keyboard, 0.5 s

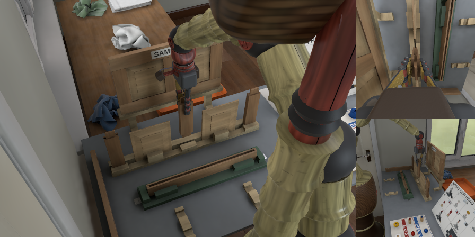R -6 818 835, 0 100 -1, 36 -1 -93, 18. Camera 1841, -3 72 69, 100 4 0

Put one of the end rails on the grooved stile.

> a28 r28 s84 x18
